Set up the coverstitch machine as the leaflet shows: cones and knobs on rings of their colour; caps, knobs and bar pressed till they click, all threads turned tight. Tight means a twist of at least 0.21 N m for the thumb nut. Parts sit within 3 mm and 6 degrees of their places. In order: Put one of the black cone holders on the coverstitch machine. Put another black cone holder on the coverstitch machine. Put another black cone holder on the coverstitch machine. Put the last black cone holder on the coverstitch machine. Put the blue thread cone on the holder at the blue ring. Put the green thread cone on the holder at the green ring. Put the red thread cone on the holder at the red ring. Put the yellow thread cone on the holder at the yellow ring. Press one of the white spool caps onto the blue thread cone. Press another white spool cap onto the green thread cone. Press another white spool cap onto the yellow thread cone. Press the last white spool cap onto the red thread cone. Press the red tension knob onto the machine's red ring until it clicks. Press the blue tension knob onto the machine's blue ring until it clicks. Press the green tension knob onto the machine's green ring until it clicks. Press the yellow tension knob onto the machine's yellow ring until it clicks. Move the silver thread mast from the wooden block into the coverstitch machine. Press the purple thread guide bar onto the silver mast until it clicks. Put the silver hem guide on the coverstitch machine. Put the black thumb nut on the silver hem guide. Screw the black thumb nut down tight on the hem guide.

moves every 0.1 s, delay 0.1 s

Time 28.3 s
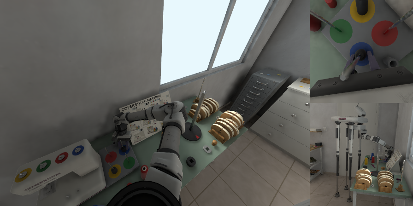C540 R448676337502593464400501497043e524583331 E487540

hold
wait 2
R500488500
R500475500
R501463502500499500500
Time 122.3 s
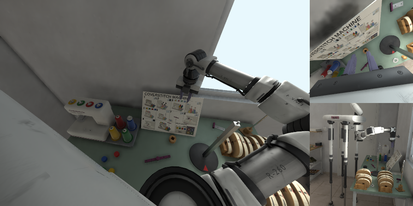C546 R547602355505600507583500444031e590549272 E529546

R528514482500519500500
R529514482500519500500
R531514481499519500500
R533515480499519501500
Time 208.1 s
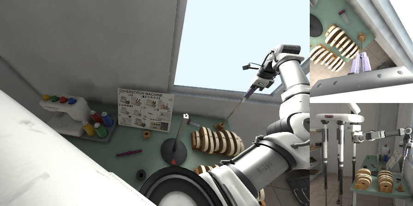C546 R629595358499600500565500576007e590558280 E529546

R469488500
R457488500500499500500
R450487501e502488485
R447488500e500485488
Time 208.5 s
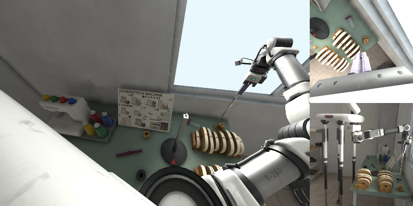C546 R612589359500600500563500577007e591554274 E529546

R446489500
R446489500
R446489500
R446489500
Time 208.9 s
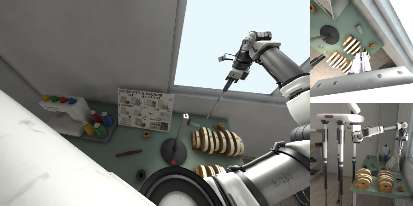C546 R589585359500600500563500577007e591549271 E529546

R446489501
R446489501500501500500
R446490501
R447490501
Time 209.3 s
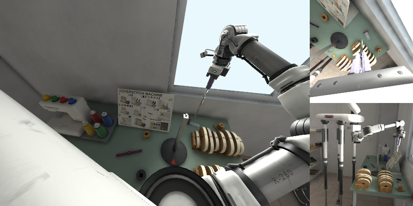C546 R566580359501600500564499577007e588545275 E529546

R449490500
R454491500e491496516
R465493500e494501515
R477496500
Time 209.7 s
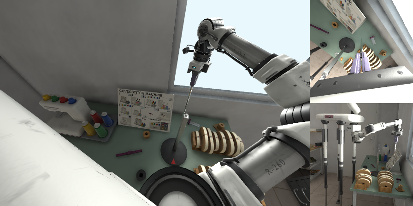C546 R546577359501600500564499577007e584542281 E529546

R489498500500501501500
hold
hold
hold
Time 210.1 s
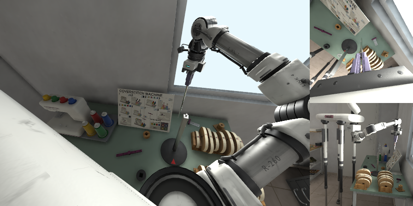C546 R543576359500600500565500576007e583542282 E529546

B499502500
B495507500
B490514500
B485522500
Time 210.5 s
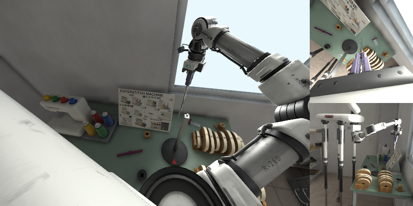C546 R543576359499600500565500576007e584542282 E529546

B480528500
B477533500
B474536501
B473538501
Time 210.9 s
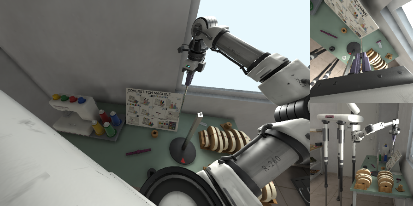C546 R543576359500600500565500576007e583542282 E529546

B473539500
B474538500
B476535500
B478530500
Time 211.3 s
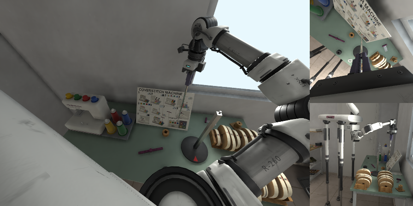C546 R543576359500600500565500576007e584542282 E529546

B482525500
B486519501
B492512501
B497505500
